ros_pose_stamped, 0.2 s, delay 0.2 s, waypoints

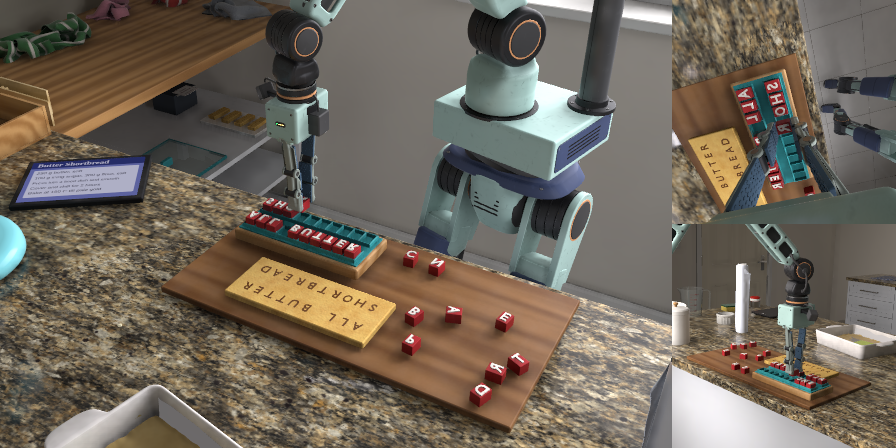R 467 -99 89, 0 -1 -100, -98 -22 0, 23. Base. Camera 1244 753 785, -59 -59 -55, -70 72 -2
pose: {position: {x: 0.4671, y: -0.0985, z: 0.0891}, orientation: {x: 0.780, y: -0.626, z: 0.002, w: 0.002}}
gripper: {position: 0.0232}
base: {forward: 0.0000, left: 0.0000, turn_left: 0.000}

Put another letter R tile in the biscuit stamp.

pose: {position: {x: 0.4685, y: -0.0999, z: 0.0711}, orientation: {x: 0.780, y: -0.626, z: 0.002, w: 0.002}}
gripper: {position: 0.0169}
base: {forward: -0.0002, left: 0.0001, turn_left: 0.000}
